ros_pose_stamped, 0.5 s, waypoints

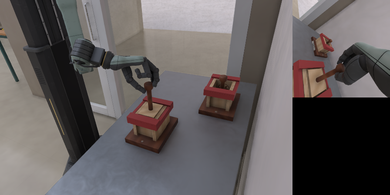R 544 -158 235, 52 0 -86, 64 67 39, 26, tips 20 32 148, 31 77 150, 8 78 149, -14 52 68. Base. Camera 878 -772 635, -41 73 -54, 89 44 -9
pose: {position: {x: 0.5439, y: -0.1575, z: 0.2350}, orientation: {x: 0.393, y: 0.880, z: 0.110, w: 0.244}}
gripper: {position: 0.0265}
thumb: {thumb_x: 0.0199, thumb_y: 0.0321, thumb_z: 0.1484}
index: {index_x: 0.0308, index_y: 0.0773, index_z: 0.1498}
middle: {middle_x: 0.0077, middle_y: 0.0781, middle_z: 0.1493}
ring: {ring_x: -0.0143, ring_y: 0.0521, ring_z: 0.0675}
base: {forward: 0.0000, left: 0.0000, turn_left: 0.000}

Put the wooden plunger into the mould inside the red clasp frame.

pose: {position: {x: 0.5423, y: -0.1569, z: 0.1788}, orientation: {x: 0.393, y: 0.880, z: 0.110, w: 0.244}}
gripper: {position: 0.0117}
thumb: {thumb_x: 0.0215, thumb_y: 0.0504, thumb_z: 0.1435}
index: {index_x: 0.0295, index_y: 0.0691, index_z: 0.1475}
middle: {middle_x: 0.0074, middle_y: 0.0703, middle_z: 0.1465}
ring: {ring_x: -0.0138, ring_y: 0.0515, ring_z: 0.0674}
base: {forward: 0.0000, left: 0.0000, turn_left: 0.001}
